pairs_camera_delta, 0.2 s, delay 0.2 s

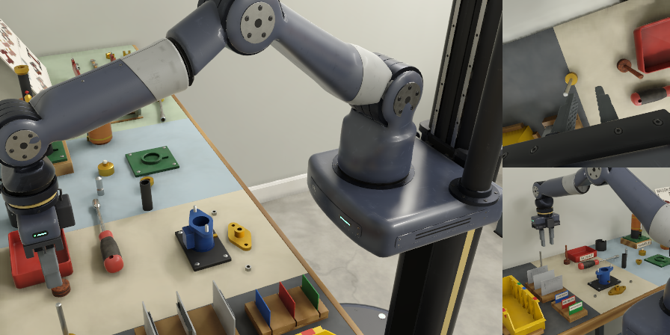R -288 148 782, 0 85 52, -40 -48 78, 30. Base. Camera 1519, 0 -85 -52

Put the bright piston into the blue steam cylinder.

position x=+11 y=+20 z=-24 rotation rx=+0.1 ry=+0.1 rz=-0.1 | base forward=+0 left=+0 turn_left=+0.0
